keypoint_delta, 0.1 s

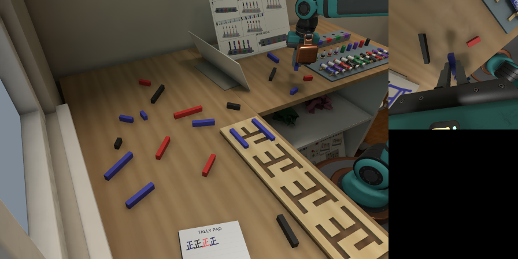R 410 555 1042, 1 100 1, 98 -1 -18, 13. Base. Camera 644, 0 66 75, 100 1 0

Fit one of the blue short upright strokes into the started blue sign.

R468497436512500498486500496 B500500500
